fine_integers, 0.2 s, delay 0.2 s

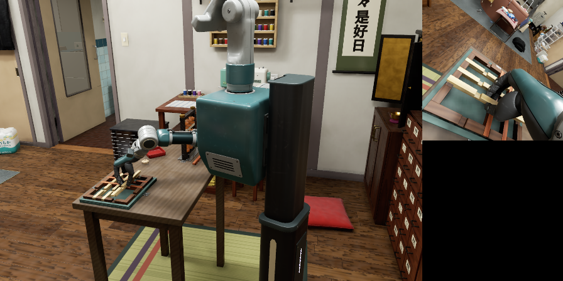R 583 -20 807, 1 3 -100, 95 30 2, 8, tips 15 34 124, 24 56 125, 7 57 125, -11 42 56, -22 42 51. Base. Camera -408 782 1440, 54 -76 -35, -82 -57 -2
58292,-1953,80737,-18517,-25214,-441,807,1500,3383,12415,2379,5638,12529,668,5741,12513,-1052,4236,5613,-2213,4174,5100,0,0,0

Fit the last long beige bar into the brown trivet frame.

58246,-2037,79544,-18811,-25243,-368,0,1800,4183,12215,2293,5215,12417,609,5355,12312,-1073,4257,5599,-2157,4131,5126,0,-16,1
